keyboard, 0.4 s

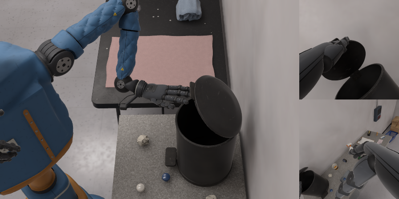R -434 879 569, 60 67 44, 43 19 -88, 96, tips 17 -13 122, 29 106 124, 6 107 125, -18 107 121. L 7 1266 891, 70 66 -27, -61 75 24, 29, tips 57 -103 74, 33 -143 97, 6 -154 99, -22 -143 98. Camera 1689, -6 80 60, 100 7 0

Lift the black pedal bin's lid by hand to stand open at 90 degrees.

L> d67 r43 s4 q3 l1
